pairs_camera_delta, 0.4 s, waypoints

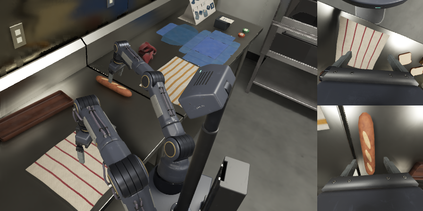R -257 -168 1719, -26 65 71, -52 53 -67, 81. L -264 166 1116, -12 74 67, -31 61 -73, 110. Base. Camera 1160, 12 -73 -67

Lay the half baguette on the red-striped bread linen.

R: position x=-13 y=+30 z=+43 rotation rx=-0.1 ry=+0.3 rz=+0.4 | L: position x=+0 y=+0 z=+0 rotation rx=+0.1 ry=+0.0 rz=+0.0 | base forward=+0 left=+0 turn_left=+0.0
